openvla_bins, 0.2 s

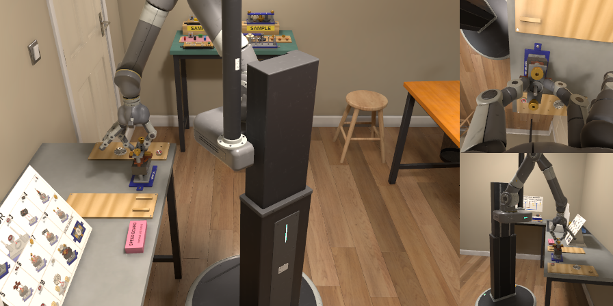R -344 -29 1687, 1 84 54, -100 2 -2, 27, tips 0 -26 176, 30 124 157, 0 24 178, -30 124 157. Base. Camera 1863, -1 -84 -54

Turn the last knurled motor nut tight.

128 132 124 128 100 110 51 128 128 128 128 128 128 128 128 128 128 128 128 128 128 128
